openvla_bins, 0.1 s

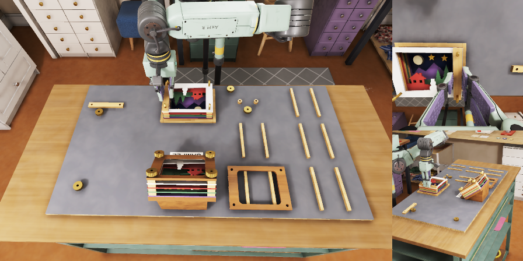R -96 -121 747, 2 53 85, -100 -1 3, 17. Base. Camera 1508, -2 -53 -85

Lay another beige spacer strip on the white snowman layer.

128 128 128 129 127 129 59 128 128 128
